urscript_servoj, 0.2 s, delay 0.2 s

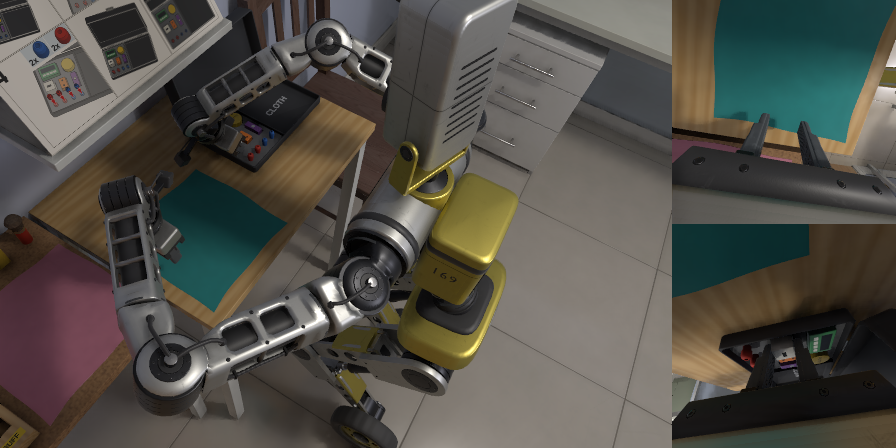R joints 111 -9 -126 63 -67 96 -29, 482 -44 31, -1 -53 -85, 100 -2 1, 27. L joints 115 64 -109 107 -71 84 -51, 413 267 64, -1 -17 -99, -100 5 0, 40. Torso joints 234. Base. Camera -42 586 939, 20 -52 -83, -87 -48 9
servoj([1.9408, -0.1625, -2.1929, 1.1048, -1.1695, 1.6754, -0.4978]) # right
rq_move(193) # right
servoj([2.0103, 1.1111, -1.9081, 1.8753, -1.2375, 1.4621, -0.8984]) # left
rq_move(162) # left
set_torso([0.234])
set_base([0.000, 0.000, 0.0000])

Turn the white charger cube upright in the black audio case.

servoj([1.9393, -0.1603, -2.1944, 1.1105, -1.1708, 1.6717, -0.4942]) # right
rq_move(158) # right
set_base([0.000, 0.000, -0.0002])
